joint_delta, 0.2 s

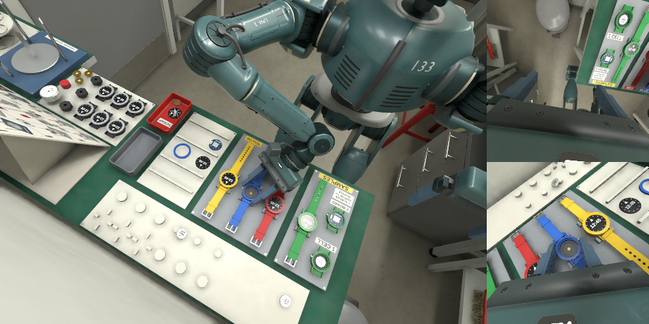R joints 102 18 -120 124 -128 98 -40, 434 -122 16, 65 -36 -66, -48 -88 0, 45. L joints 105 60 -78 123 -69 107 -113, 341 232 179, 0 0 -100, 0 -100 0, 110. Torso joints 298. Base. Camera 676 -68 622, -44 -17 -88, -51 85 9

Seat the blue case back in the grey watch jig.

R497499495500496495506489 L501498500497501502499500 T499
